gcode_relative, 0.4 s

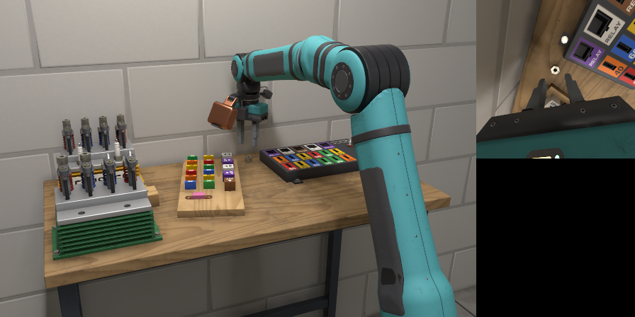R 857 -92 69, 0 1 -100, -88 -48 0, 36. Base. Camera -335 613 531, 82 -46 -35, -49 -87 0

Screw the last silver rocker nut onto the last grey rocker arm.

G91 G1 X0.2 Y-0.9 Z-2.2 A-0.3 B0.3 C0.4 S36.1
